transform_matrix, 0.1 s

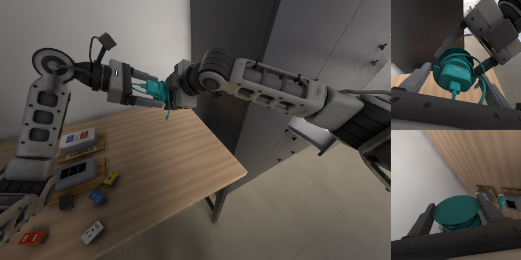R 512 131 419, 53 65 -55, -71 -2 -71, 78. L 490 163 439, 47 -75 -46, -88 -37 -30, 92. Base. Head 6 42. Camera 123 8 625, 74 7 -67, 10 -100 0
right matrix: 0.475 -0.705 0.526 0.512 -0.758 -0.024 0.652 0.131 -0.447 -0.709 -0.546 0.419; gripper: 0.078
left matrix: -0.056 -0.879 0.473 0.490 -0.544 -0.371 -0.753 0.163 0.837 -0.300 -0.457 0.439; gripper: 0.092
base: 0.000 0.000 0.000
head: 0.098 0.733

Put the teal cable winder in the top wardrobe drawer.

right matrix: 0.472 -0.709 0.524 0.512 -0.757 -0.022 0.653 0.132 -0.451 -0.705 -0.547 0.419; gripper: 0.068
left matrix: -0.077 -0.876 0.477 0.490 -0.547 -0.363 -0.754 0.162 0.833 -0.319 -0.451 0.439
head: 0.097 0.733
